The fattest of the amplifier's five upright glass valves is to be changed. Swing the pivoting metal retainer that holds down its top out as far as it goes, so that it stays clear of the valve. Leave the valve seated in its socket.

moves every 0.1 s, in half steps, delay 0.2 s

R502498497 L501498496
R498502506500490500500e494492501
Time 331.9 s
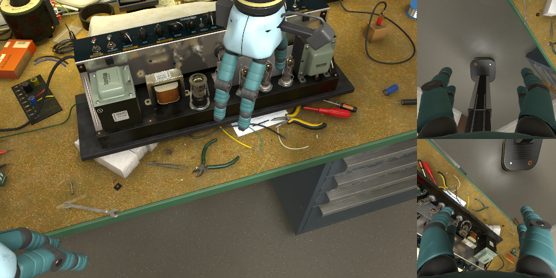C553 R511591341500600500452500412112t519434631i519566631m481566631r481434631e584545320 L452584265500600500548500588112t519566631i519434631m481434631r481566631e441542190

R492506521500474500500e482484505
R484512540500460500500e473464503
R476516554500454500500
R470520560502452501500 L501500498
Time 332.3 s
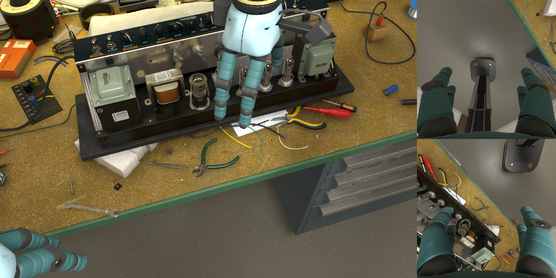C553 R510592345500600499463500407112t519434631i519566631m481566631r481434631e582543321 L452584265500600500548500588112t519566631i519434631m481434631r481566631e441542190

R468522563502450501500
R468524563502450501500
R471528563503450502500
R472532561503450502500
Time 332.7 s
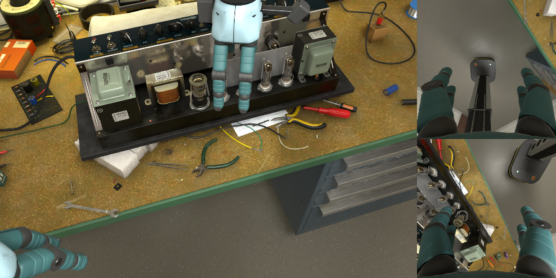C553 R506595355501600499487499401112t519434631i519566631m481566631r481434631e576536321 L452584265500600500548500588112t519566631i519434631m481434631r481566631e442542190

R473536559503450502500
R474540558502452501500
R475544553502452501500
R478550548502452501500
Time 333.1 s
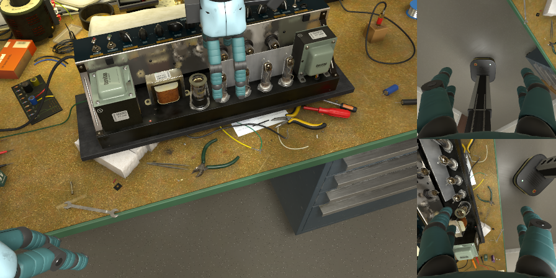C553 R501601365501600499516499401112t519434631i519566631m481566631r481434631e565534323 L452584265500600500548500588112t519566631i519434631m481434631r481566631e442542190

R481556545503450502500
R485554536503450502500
R489548526503450502500e456524503
R495534514502462501500
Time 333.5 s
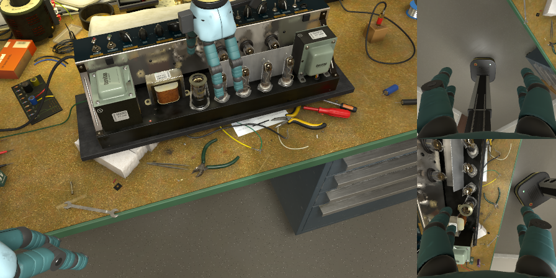C553 R497610374501600499544499410112t519434631i519566631m481566631r481434631e554537325 L452584265500600500548500588112t519566631i519434631m481434631r481566631e442542190

R499518504502478501500
hold
hold
hold
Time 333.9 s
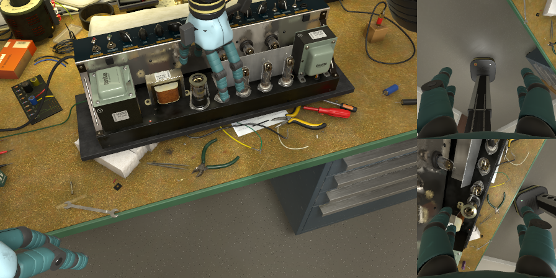C553 R495616377500600500561500421112t519434631i519566631m481566631r481434631e549540325 L452584265500600500548500588112t519566631i519434631m481434631r481566631e442542190

hold
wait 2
R502494494
R503494492
hold
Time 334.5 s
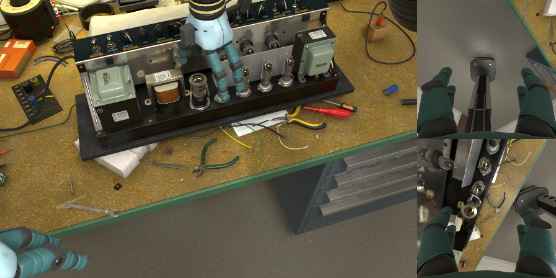C553 R495616377500600500561500421112t519434631i519566631m481566631r481434631e549540325 L452584265500600500548500588112t519566631i519434631m481434631r481566631e442542190

hold
hold
R499522494500498500500
R497544493
R500556493
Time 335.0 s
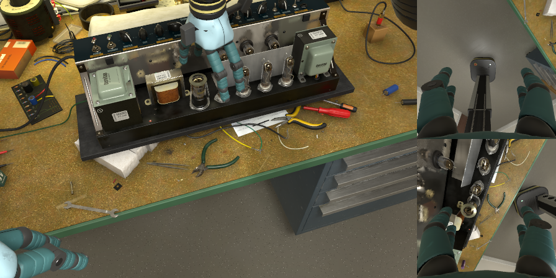C553 R496616377500600500561500421112t519434631i519566631m481566631r481434631e550540325 L452584265500600500548500588112t519566631i519434631m481434631r481566631e442542190

R502550494
R503538495
R505524493
R507512490
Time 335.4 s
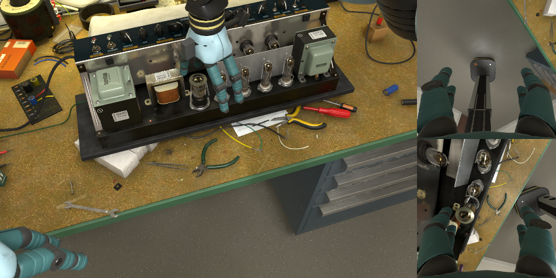C553 R495625376500600500562500421112t519434631i519566631m481566631r481434631e547544326 L452584265500600500548500588112t519566631i519434631m481434631r481566631e442542190

R512504484
R514500480
R515496479
R518496478
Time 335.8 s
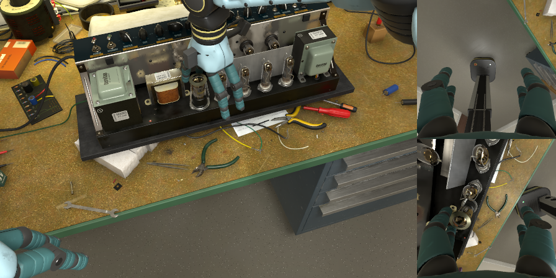C553 R496628375500600500562500422112t519434631i519566631m481566631r481434631e550544326 L452584265500600500548500588112t519566631i519434631m481434631r481566631e442542190

R518494474
R524492470r500504502
R526492467t498505502r500507503 L503498492
R529498462t497508503r500510504
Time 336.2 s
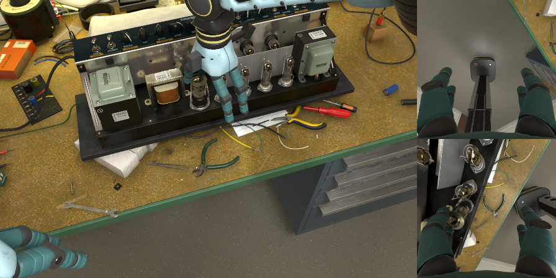C553 R498627373500600500562501421112t520430629i519566631m481566631r481429629e553543326 L451584265500600500548500588112t519566631i519434631m481434631r481566631e441542190

R526504462r500509504
R524510466t500501501r500503501
R521516471r500499500
R517514475t501499500r500498499
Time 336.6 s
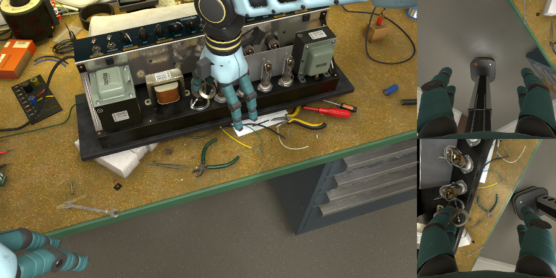C553 R502627368500600501562501421112t518435631i519566631m481566631r481435632e560542326 L452584264500600500548500588112t519566631i519434631m481434631r481566631e441542189

R515512479r500498499
R510506485t500499499 L503498495
hold
hold
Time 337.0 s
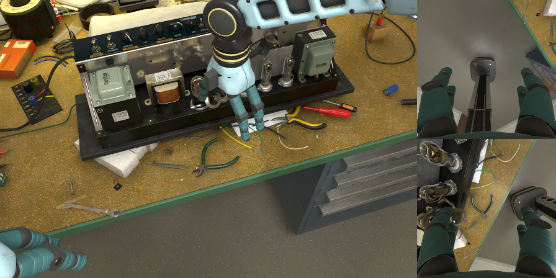C553 R505630364500600500562500421112t519433631i519566631m481566631r481434631e565543326 L451584265500600500548500588112t519566631i519434631m481434631r481566631e441542190

Rt499503501
hold
Rt499504502r500503501
R500492497
R496484502t499504502r500504502
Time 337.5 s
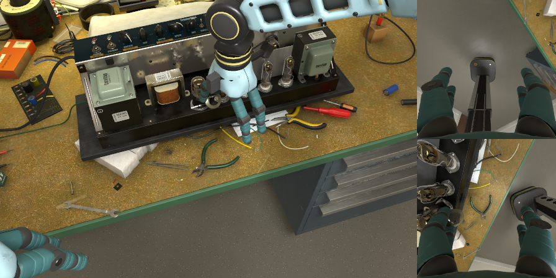C553 R505631363500600500562500421112t519432630i519566631m481566631r481432630e565543326 L452584265500600500548500588112t519566631i519434631m481434631r481566631e441542189

R494464505t499504502
R494436505t499504501
R496408502t500501500r500500499e505472493
R501384498t501498499r500499499
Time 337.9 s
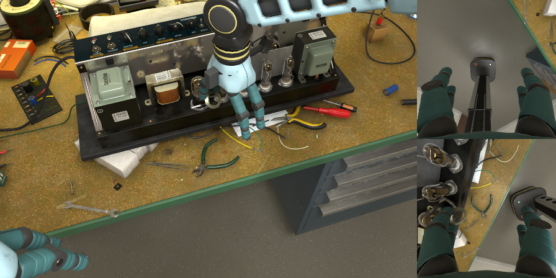C553 R505627364500600500562500421112t518436632i519566631m481566631r481435632e564543326 L452584265500600500548500588112t519566631i519434631m481434631r481566631e441542189

R505378493r500498499
R508386489
R508414489
R507450490
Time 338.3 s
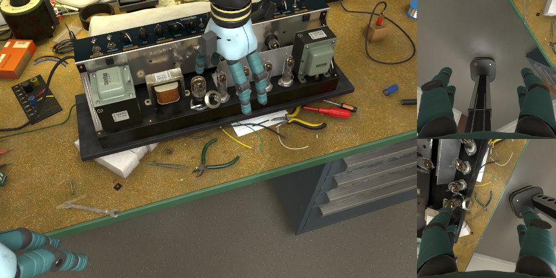C553 R504609365499600500562501421112t519435631i519566631m481566631r481435631e568538324 L452584265500600500548500588112t519566631i519434631m481434631r481566631e441542189

R503478495
hold
hold
hold
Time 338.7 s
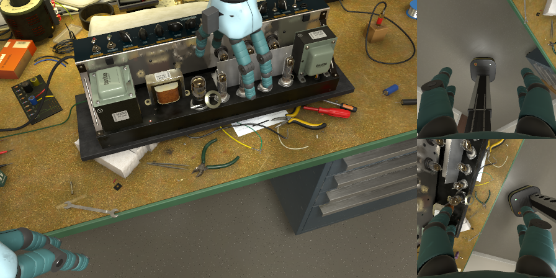C553 R505600364500600500562500421112t519434631i519566631m481566631r481434631e570536323 L452584265500600500548500588112t519566631i519434631m481434631r481566631e441542190

hold
hold
hold
hold
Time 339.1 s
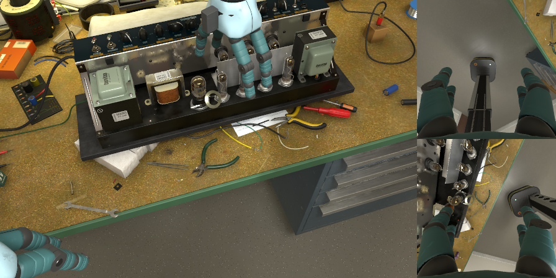C553 R505600364500600500562500421112t519434631i519566631m481566631r481434631e570536323 L452584265500600500548500588112t519566631i519434631m481434631r481566631e441542190

hold
hold
hold
hold
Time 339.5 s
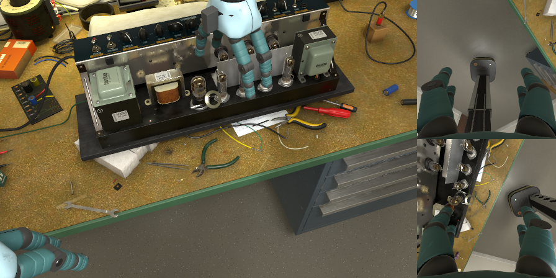C553 R505600364500600500562500421112t519434631i519566631m481566631r481434631e570536323 L452584265500600500548500588112t519566631i519434631m481434631r481566631e441542190

done
